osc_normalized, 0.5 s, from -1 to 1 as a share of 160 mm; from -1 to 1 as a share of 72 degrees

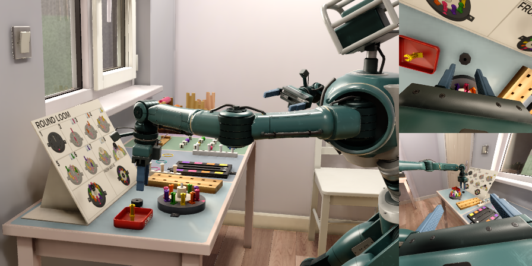R 327 -253 989, 51 86 -7, 83 -48 28, 110. L 614 272 807, 8 0 -100, 21 -98 2, 46. Base. Camera 20 1576 1259, 30 -93 -21, -95 -32 2

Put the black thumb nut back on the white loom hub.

[0.000, 0.000, 0.000, 0.000, 0.000, 0.000, -1.00, 0.066, 0.021, -0.014, -0.006, 0.044, 0.017, 0.16, 0.000, 0.000, 0.000]
